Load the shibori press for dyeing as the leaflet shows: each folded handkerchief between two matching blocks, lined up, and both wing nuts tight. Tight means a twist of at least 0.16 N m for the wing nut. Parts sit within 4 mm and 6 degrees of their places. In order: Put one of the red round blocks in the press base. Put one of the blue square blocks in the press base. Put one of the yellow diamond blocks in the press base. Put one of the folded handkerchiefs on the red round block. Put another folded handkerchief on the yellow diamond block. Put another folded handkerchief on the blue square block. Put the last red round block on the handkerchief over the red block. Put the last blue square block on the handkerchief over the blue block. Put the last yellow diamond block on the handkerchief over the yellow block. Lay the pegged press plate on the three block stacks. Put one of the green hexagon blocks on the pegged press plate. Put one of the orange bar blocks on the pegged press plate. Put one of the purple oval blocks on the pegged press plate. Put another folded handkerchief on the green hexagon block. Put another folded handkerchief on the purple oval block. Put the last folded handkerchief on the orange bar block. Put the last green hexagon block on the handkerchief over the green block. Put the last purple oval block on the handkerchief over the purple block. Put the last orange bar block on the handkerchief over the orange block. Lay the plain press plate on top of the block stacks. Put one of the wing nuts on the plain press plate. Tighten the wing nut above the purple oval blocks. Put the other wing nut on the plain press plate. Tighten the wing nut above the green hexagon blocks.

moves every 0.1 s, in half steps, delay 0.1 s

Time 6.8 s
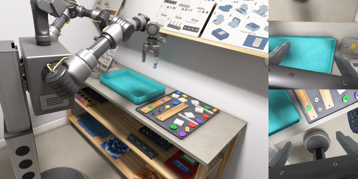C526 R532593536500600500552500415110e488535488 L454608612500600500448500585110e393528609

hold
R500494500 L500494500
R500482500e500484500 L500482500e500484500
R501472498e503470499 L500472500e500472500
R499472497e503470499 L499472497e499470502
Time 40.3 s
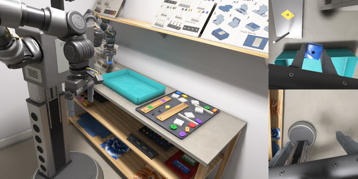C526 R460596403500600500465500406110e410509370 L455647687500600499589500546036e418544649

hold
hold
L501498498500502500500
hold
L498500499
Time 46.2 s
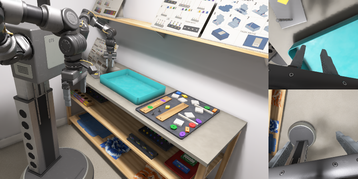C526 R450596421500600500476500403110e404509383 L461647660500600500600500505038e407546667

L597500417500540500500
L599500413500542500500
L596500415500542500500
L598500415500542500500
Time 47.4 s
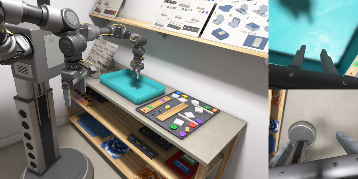C526 R450596421500600500476500403110e404509383 L520647608500600500568500426038e474565649

L598500415501538498500e589462405
L599498413501536498500e585466395
L598498415501534498500e577480387
L598500415498534499500
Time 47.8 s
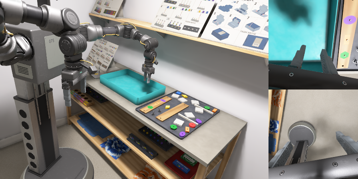C526 R450596421500600500476500403110e404509383 L541646590499600500545500411038e494559628

L593504417498530499500
L586520423501528498500
L576544432501524498500
L550574454501520498500
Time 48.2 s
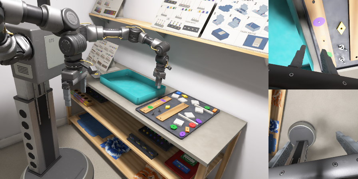C526 R450596421500600500476500403110e404509383 L560649573500600500524500403038e507559601

L524596478500518500500
L508590497500512500500
L501568503
L498536504
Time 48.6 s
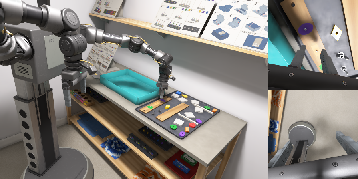C526 R450596421500600500476500403110e404509383 L566666568499600500513500401038e510571583

L497514501
hold
hold
hold
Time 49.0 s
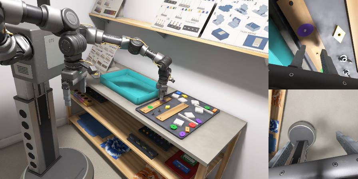C526 R450596421500600500476500403110e404509383 L566669568500600500513500401038e510575581

hold
hold
B503500498
B513500491
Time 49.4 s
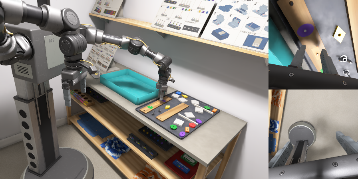C526 R450596421500600500476500403110e404509383 L566669569500600500514500401038e510575582

B524500483
B529499480
B521500484
hold
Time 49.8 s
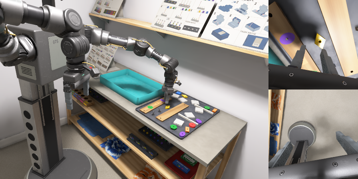C526 R455596414500600500471500404110e406509378 L577669556500600500509500400038e520575573

hold
hold
hold
hold
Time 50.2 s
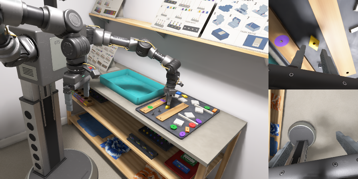C526 R453596414501600500471500404110e406509377 L577668555500600500509500400038e523574572

hold
hold
hold
hold
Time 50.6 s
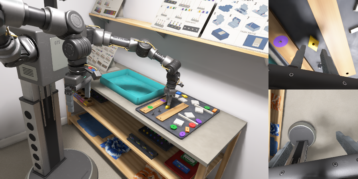C526 R456597413500600500471500404110e407509377 L578670554499600500509501400038e523575571

hold
L501514498
L506530496500502500500
L503540497
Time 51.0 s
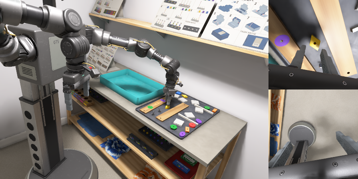C526 R454596414500600500471500404110e407509377 L577671555500600500509500400038e523575570

L500538500
L497530501
L500520500
hold
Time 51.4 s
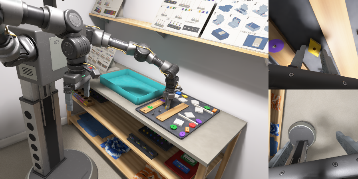C526 R455596414500600500471500404110e407509377 L578678555500600500508500400038e522582566

L500504500
hold
L500500500500500500483
L500498500
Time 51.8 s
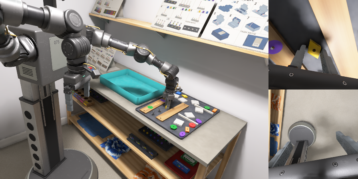C526 R455596413500600500471500404110e407509377 L578679555500600500508500400038e521583565

hold
hold
hold
hold
L499500502500500500493
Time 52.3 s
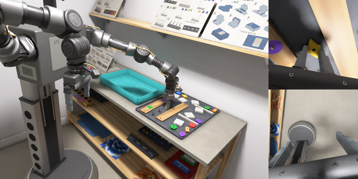C526 R455596413500600500471500404110e407509377 L578679555500600500508500400028e521583564

hold
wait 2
L500478500
L495454502
L478426517
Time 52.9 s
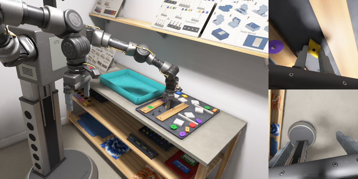C526 R455596413500600500471500404110e407509377 L578677555500600500508500400028e521582565

L458408534
L440402551
L424410563
L412428571
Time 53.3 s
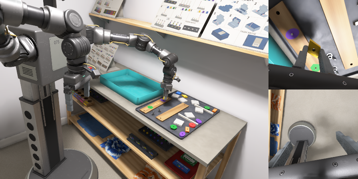C526 R455596413500600500471500404110e407509377 L570660561501600500508500400028e521566589

L404444579
L399468581499502502500
L395486584
L394496588
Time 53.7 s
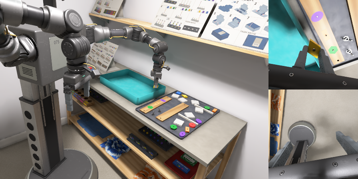C526 R455596413500600500471500404110e407509377 L551647577501600500507500400028e510560618

L394500588
L392502587
L395502586501502503500
L394502588
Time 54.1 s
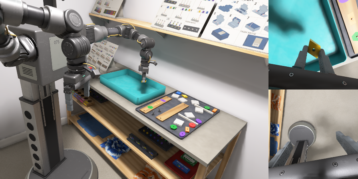C526 R455596414500600500471500404110e407509377 L529647596501600500507500400028e491561640

L392500587
L393502585499500502500
L393502585e367498555
Re502498501 L395502586499502502500e366470541
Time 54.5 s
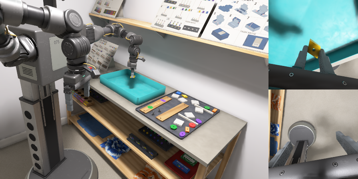C526 R455596414500600500471500404110e407509377 L507647614501600500506500400028e466564655

L397500585e371440528
L397498587e375420515
L397496585e377428503
L397498585e374450495
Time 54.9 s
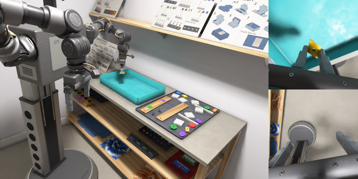C526 R455596414500600500471500404110e407509377 L484647633500600500505500400028e438553662

L397500585500502500500e377468488
L397500585e382478481
L397500585e391484476
L397500587
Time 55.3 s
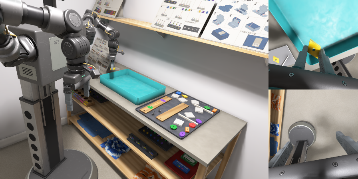C526 R455596414500600500471500404110e407509377 L463647651500600500504500400028e412545660

L395500586
L395500586
L398502583e467458475
L407504578e496446483
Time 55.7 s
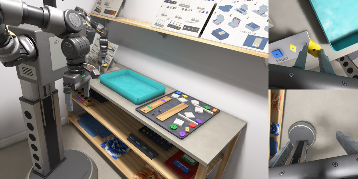C526 R455596413500600500471500404110e407509377 L441647670500600499504499400028e394542654

L417512569503502499500e518458494
L441540549e521494507
L464566530e515538517
L486570514e508554518
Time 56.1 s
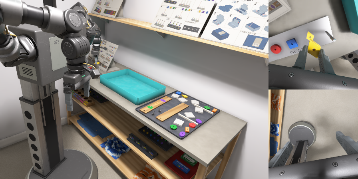C526 R455596413500600500471500404110e407509377 L423651684500600500503500400028e395534652

L498554506e504542512
L500530500e503526508
Le501510503
L502498496
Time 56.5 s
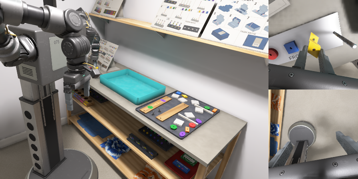C526 R455596414500600500471500404110e407509377 L421663686500600500503500400028e397543655

hold
hold
hold
L501516503
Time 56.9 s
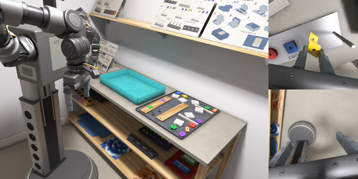C526 R455596413500600500471500404110e407509377 L422662686500600500503500400028e397543655

L503534503
L504550502
L504554502
L501544503
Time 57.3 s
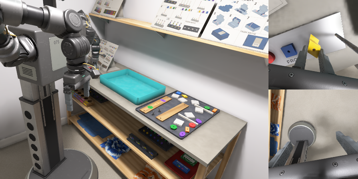C526 R455596413500600500471500404110e407509377 L422669686500600500503500400028e398549657

L502528501
L498516499
L498512499
hold
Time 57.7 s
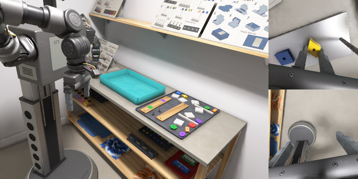C526 R455596413500600500471500404110e407509377 L422676686500600500503500400028e399555658

hold
hold
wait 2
L502502501500500500511
hold
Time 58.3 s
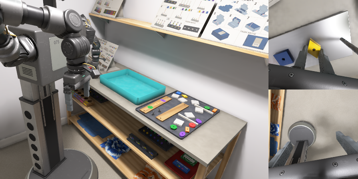C526 R455596413500600500471500404110e407509377 L422677686500600500503500400028e399555658

hold
hold
L500500500
hold
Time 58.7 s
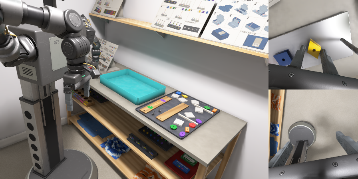C526 R455596414500600500471500404110e407509377 L422677686500600500503500400039e399556658

L500488500
L500466500e492474494
L498436499e487450490
L498404499e487422484
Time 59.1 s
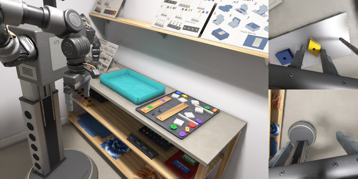C526 R455596414500600500471500404110e407509377 L422674686500600500503500400039e399553658

L501390498500496500528e491410479
L507394494498490499500e495416476
L530422480498486499500e503440482
L559456462499482502500e516466494
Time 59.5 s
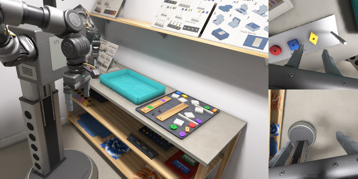C526 R455596413500600500471500404110e407509377 L423653686500600500506500400054e396536653

L586484445499478502500
L604496433498474499500
L611500425498470499500
L612500423500466500500e560516523
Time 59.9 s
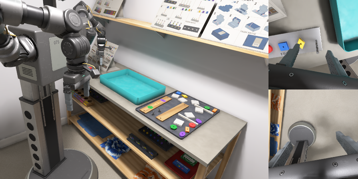C526 R455596414500600500471500404110e407509377 L439647675500600500522500402067e402531654

L612500423500464500500e572524524
L612500423500464500500e580524522
L611502425500462500500e592526519
L614500424498460499500e598534515
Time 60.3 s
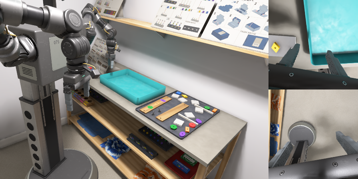C526 R455596413500600500471500404110e407509377 L463647659500600500546500411067e417535658

L614500424498458499500e602542510
L612500423500456500500e606548505
L612500423500456500500e609552498
L614500424500456500500e613556489
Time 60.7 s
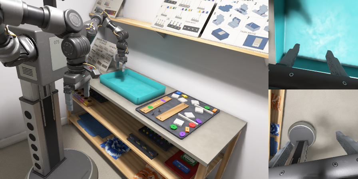C526 R455596414500600500471500404110e407509377 L487647643500600500570500429067e439544660

L611502425500458500500e612562480
L611500425500458500500
L599498433500462500500
L571500449500472500500
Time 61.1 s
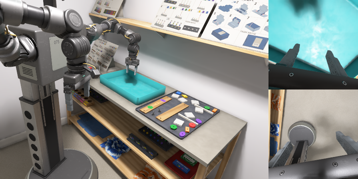C526 R455596414500600500471500404110e407509377 L511647626500600500589500454067e463557656

L551500465501480498500
L545500469501482498500
L545500469500482500500
Re498500499 L557500461500480500500e558512464
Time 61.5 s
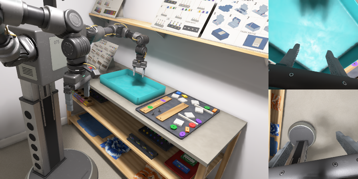C526 R455596413500600500471500404110e407509377 L524647617500600500596500471067e476564650

L571500454500476500500e571502454
L586496445501472498500e579496442
L594498435502470501500e588494424
L601502429502468501500e592484409
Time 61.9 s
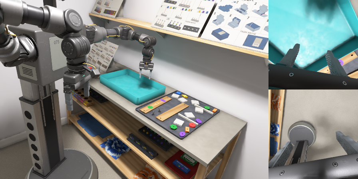C526 R455596414500600500471500404110e407509377 L538647608500600499599500488067e490566640

Re502498501 L610500424501466498500e592472393
Re499498502 L610502424501468498500e586468382
L605516431501472498500e577486374
L589536442501476498500e562514378
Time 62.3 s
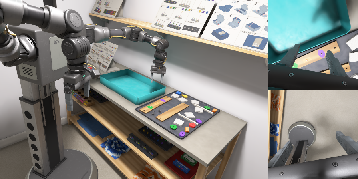C526 R455596414500600500471500404110e407509377 L561647592499600500599501512067e509561618

L560572460501480498500e541544402
L530598480501482498500
L509592495498488499500
L500566500498494499500
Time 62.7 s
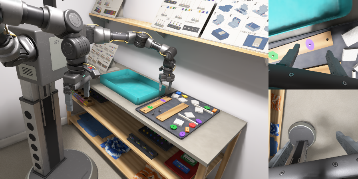C526 R455596413500600500471500404110e407509378 L575660583500600501596500528067e519568596

L497536501
hold
hold
hold
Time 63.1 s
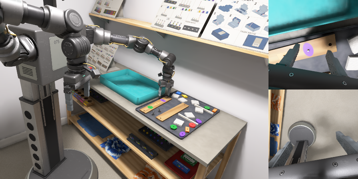C526 R455596414500600500471500404110e407509378 L575669583500600500595500531067e519574593

hold
B501500499
B508500495
B522500485
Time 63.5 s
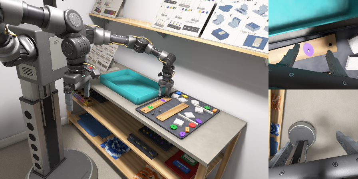C526 R455596414500600500471500404110e407509377 L575669583500600500595500531067e519574593

B537499472
R510506491 L510506491 B547498460
B554497456
B553497459
